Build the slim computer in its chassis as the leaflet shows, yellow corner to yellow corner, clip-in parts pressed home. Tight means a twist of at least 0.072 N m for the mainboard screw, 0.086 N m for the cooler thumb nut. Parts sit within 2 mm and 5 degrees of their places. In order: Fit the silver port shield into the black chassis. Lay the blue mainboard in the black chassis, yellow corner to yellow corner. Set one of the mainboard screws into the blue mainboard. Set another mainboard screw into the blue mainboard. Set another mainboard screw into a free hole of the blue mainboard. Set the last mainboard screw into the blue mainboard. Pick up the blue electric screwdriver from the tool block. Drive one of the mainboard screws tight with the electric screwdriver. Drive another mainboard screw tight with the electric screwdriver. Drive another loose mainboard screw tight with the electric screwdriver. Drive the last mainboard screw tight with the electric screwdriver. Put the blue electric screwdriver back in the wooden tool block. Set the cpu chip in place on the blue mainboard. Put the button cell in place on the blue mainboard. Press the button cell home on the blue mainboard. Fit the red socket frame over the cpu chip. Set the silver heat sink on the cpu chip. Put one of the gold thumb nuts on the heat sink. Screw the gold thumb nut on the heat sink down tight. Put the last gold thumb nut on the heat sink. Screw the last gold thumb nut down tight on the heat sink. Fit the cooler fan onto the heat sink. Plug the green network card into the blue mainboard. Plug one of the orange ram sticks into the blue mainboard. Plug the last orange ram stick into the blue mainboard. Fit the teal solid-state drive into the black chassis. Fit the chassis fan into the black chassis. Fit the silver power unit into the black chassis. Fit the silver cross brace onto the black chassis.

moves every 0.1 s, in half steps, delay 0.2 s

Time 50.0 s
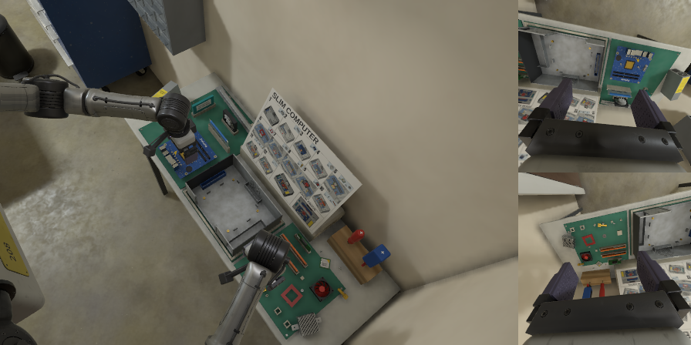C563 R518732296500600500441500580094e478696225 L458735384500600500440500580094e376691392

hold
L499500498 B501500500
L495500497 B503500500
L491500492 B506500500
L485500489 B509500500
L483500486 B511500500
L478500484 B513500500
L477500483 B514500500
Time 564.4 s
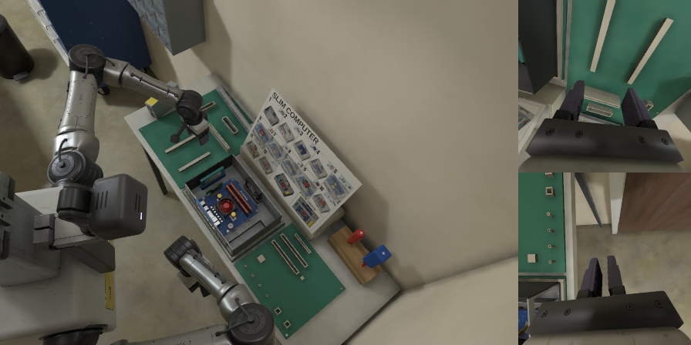C563 R481790291541582460429500429013e511714257 L460786429508599494430510570056e381718444

L414498580497494497500e409528465
L415500582497494497500e419522465
L415500582497492497500e430518465
L413500583499492498500e444514469
L415498582497494497500e455512473
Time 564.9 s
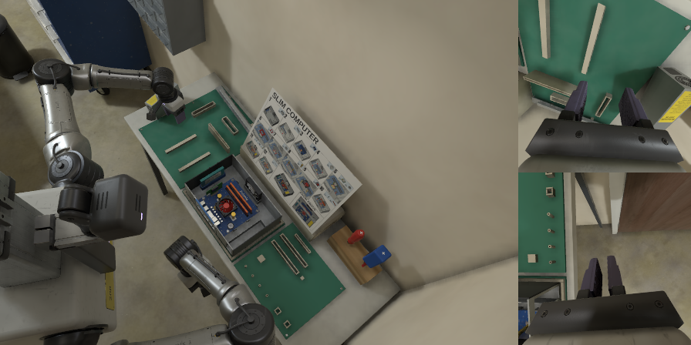C563 R481790291541582460429500429013e511714256 L440786448512599492427514567052e355726435

L416498581497494497500e463512476
L424498574497494497500e474508483
L438500559499496498500e481502487
L458500540500496500500e493504495
L482500519500498500500
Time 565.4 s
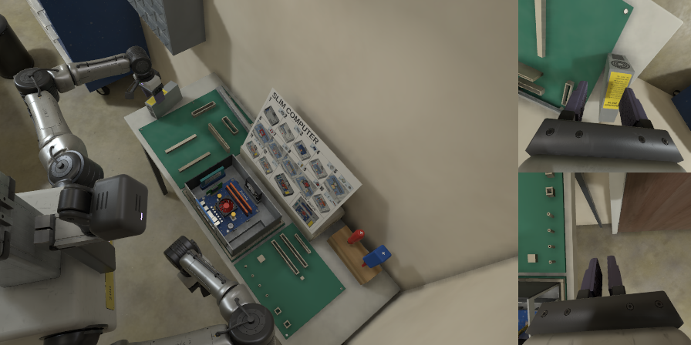C563 R481790291541582460429500429013e511714257 L416786470515598490423518561052e344729428

hold
hold
L500500500
hold
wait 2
L516506510498500501500
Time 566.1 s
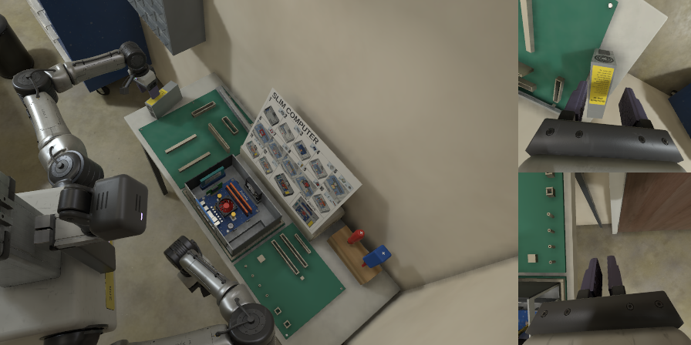C563 R481790291541582460429500429013e511714257 L412786474516598490423519560052e342730427

L531514521
L541516528498498501500
L536518527
L526520517
L514524509
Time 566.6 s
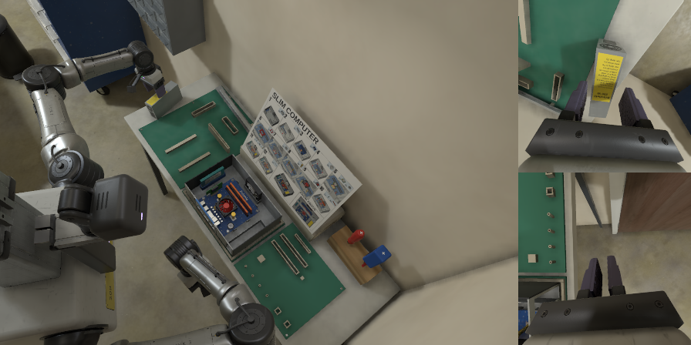C563 R481790291541582460429500429013e511714257 L418789478515598489422519560052e348729431

L504526505
L501524502
L500514500
hold
hold
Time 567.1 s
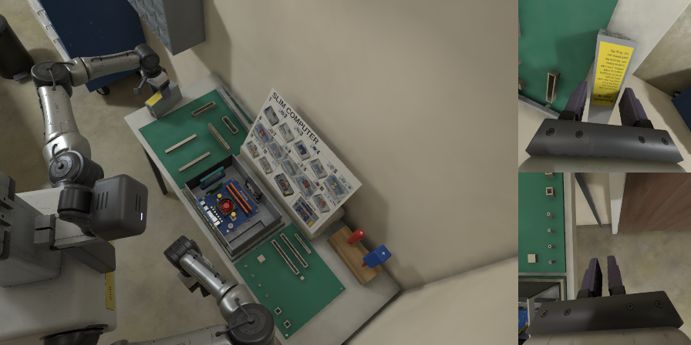C563 R481790291541582460429500429013e511714257 L421795480515598489422518559052e354728434

L500500500498500501460
L500500500498500501460
L500500500500500500460
hold
hold
L500500500500500500460
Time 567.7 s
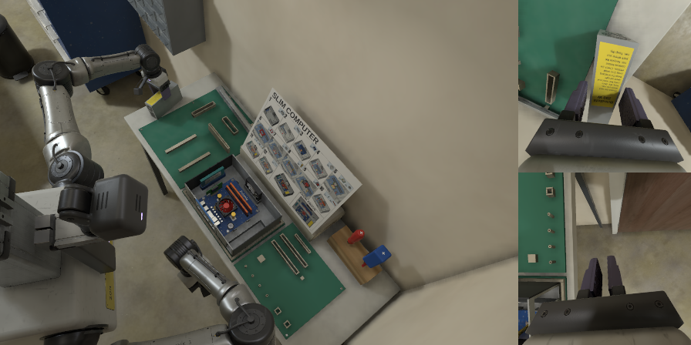C563 R481790291541582460429500429013e511714257 L421795480514598488422518559052e354727435

L500500500500500500490
L500500500500500500490
L500496500500500500490
L503476497
L509454489499502498500e489504494
L530448461498504494500e485506492
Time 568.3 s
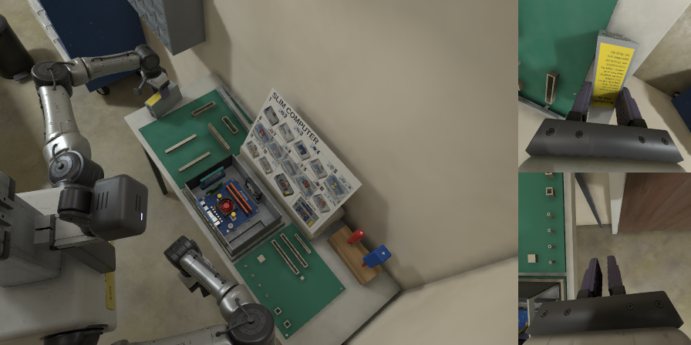C563 R481790291541582460429500429013e511714257 L421795480514598489422518559040e354728435

L547452432496504493500e485504492
L557458410493506492500e495504497
L563460405493508492500
L563462405493508492500
L565462404493508492500e515496508
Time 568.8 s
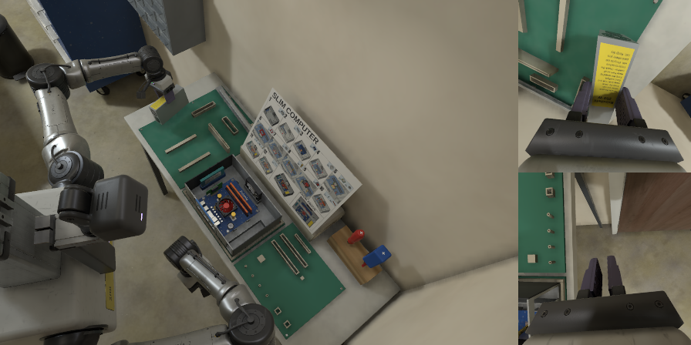C563 R481790291541582460429500429013e511714256 L431783465518597485425524562040e351728433

L564466402495510494500e523496512
L564468402497512497500e533494516
L564470402498512501500
L562470404498514504500
L561472402500516506500
